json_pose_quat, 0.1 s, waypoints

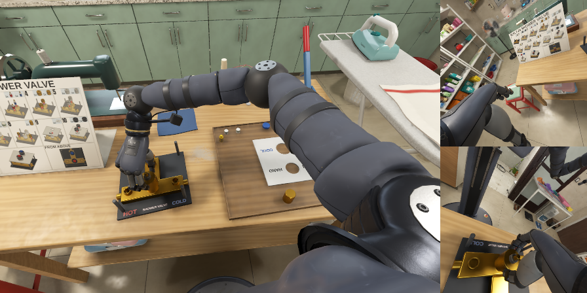R 487 -10 87, 0 0 -100, -73 68 0, 38, tips 16 19 124, 24 72 126, 6 72 125, -10 42 56, -22 41 51. L 291 466 313, 0 0 -100, -98 -18 0, 96, tips 15 12 123, 21 -106 124, 4 -106 125, -13 -107 122, -28 -104 102. Base. Head -30 50. Camera 116 -38 596, 56 -32 -77, -50 -87 0
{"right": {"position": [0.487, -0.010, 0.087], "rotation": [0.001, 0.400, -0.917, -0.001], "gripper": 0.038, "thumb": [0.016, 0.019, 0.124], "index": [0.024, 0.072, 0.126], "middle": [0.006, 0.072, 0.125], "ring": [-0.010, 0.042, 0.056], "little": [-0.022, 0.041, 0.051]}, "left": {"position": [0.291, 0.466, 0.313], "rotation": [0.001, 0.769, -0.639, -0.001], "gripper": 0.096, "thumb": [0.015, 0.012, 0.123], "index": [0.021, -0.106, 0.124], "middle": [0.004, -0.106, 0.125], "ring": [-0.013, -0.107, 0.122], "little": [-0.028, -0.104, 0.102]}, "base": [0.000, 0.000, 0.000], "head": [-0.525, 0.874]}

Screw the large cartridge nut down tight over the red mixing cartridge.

{"right": {"position": [0.488, -0.011, 0.087], "rotation": [0.001, 0.381, -0.924, -0.001], "gripper": 0.024, "thumb": [0.017, 0.044, 0.118], "index": [0.022, 0.059, 0.123], "middle": [0.006, 0.060, 0.121], "ring": [-0.010, 0.043, 0.056]}, "left": {"position": [0.291, 0.466, 0.314], "rotation": [-0.001, 0.767, -0.642, 0.001]}, "base": [0.000, 0.000, -0.001], "head": [-0.518, 0.874]}
